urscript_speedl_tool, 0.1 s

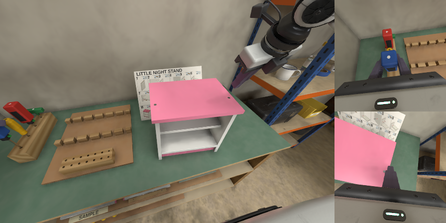R 250 229 388, 1 88 48, 95 -17 28, 0. L -687 368 314, -18 73 66, 96 0 27, 42. Base. Head -15 43. Camera 586, 0 69 73, 100 0 0

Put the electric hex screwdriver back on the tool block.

speedl(in_tool([0.000, 0.000, 0.000, 0.00, 0.00, 0.00]), a=5) # right
rq_move(255) # right
speedl(in_tool([-0.088, 0.000, 0.090, 0.00, 0.00, 0.00]), a=5) # left
rq_move(192) # left
set_base([0.000, 0.000, 0.00])
set_head([0.00, 0.00])
